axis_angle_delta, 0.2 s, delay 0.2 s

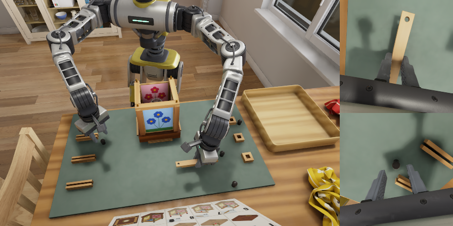R 559 -58 72, 0 0 -100, 91 -41 0, 41. L 577 343 53, 6 -16 -98, -93 -36 0, 19. Base. Camera 942 319 732, -64 -15 -75, -22 98 0

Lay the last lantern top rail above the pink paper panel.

right position: 0.0 0.0 0.0
left position: -1.0 -1.0 11.0; rotation: -0.35 0.87 -0.34 0.2; gripper: 0.0
base: 0.0 0.0 0.0
